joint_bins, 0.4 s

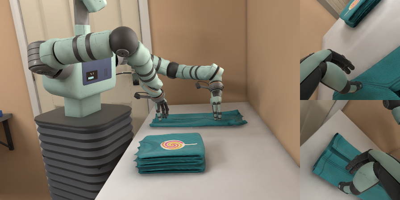R joints 108 14 -110 102 -127 21 -141, 312 158 47, 0 0 -100, -3 100 0, 30, tips 12 18 104, 18 61 105, 3 60 105. L joints 47 53 -37 85 108 -74 -19, 543 226 47, -1 0 -100, -42 91 1, 30, tips 13 -18 105, 18 -61 105, 3 -61 105. Torso joints 236. Base. Camera 821 -804 391, -49 84 -23, 87 49 -9

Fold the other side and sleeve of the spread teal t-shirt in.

113 123 126 120 113 130 129 96 128 128 128 128 128 128 128 128 128 123 119 127 117 125 132 111 96 128 128 128 128 128 128 128 128 128 128 128 128 128
